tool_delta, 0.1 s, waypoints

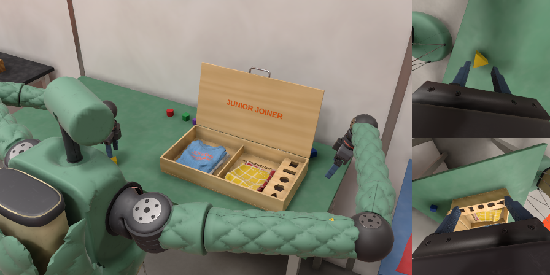R 465 960 1222, -29 94 17, -50 0 -87, 100. L -418 1103 1517, 0 100 0, 25 0 97, 48. Base. Camera 1172, 0 56 83, 100 0 0

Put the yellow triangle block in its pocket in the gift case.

R500500500500501500500 L500501531499500503500 B500500500
